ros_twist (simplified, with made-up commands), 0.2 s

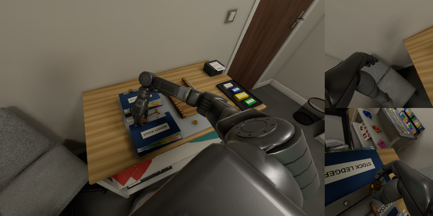R 428 -213 84, 0 0 -100, -41 91 0, 28, tips 15 25 124, 24 69 125, 6 69 126, -10 40 66, -22 40 59. L 525 173 441, 0 0 -100, -100 0 0, 96, tips 15 12 123, 21 -106 124, 4 -106 125, -13 -107 122, -28 -104 102. Base. Head -38 50. Camera 54 -48 663, 50 -40 -77, -62 -79 0

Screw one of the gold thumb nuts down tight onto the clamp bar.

right_twist: {linear: {x: 0.002, y: 0.002, z: 0.003}, angular: {x: 0.02, y: 0.00, z: 1.67}}
right_gripper: {position: 0.026}
right_thumb: {thumb_x: -0.004, thumb_y: 0.012, thumb_z: 0.000}
right_index: {index_x: 0.000, index_y: -0.008, index_z: 0.000}
right_middle: {middle_x: 0.000, middle_y: -0.012, middle_z: -0.003}
right_ring: {ring_x: 0.000, ring_y: 0.000, ring_z: 0.000}
right_little: {little_x: 0.005, little_y: -0.005, little_z: 0.003}
left_twist: {linear: {x: -0.001, y: 0.002, z: 0.000}, angular: {x: 0.00, y: 0.00, z: 0.00}}
left_gripper: {position: 0.096}
left_thumb: {thumb_x: 0.000, thumb_y: 0.000, thumb_z: 0.000}
left_index: {index_x: 0.000, index_y: 0.000, index_z: 0.000}
left_middle: {middle_x: 0.000, middle_y: 0.000, middle_z: 0.000}
left_ring: {ring_x: 0.000, ring_y: 0.000, ring_z: 0.000}
left_little: {little_x: 0.000, little_y: 0.000, little_z: 0.000}
cmd_vel: {linear: {x: 0.000, y: 0.000}, angular: {z: 0.00}}
head: {pan: 0.00, tilt: 0.00}
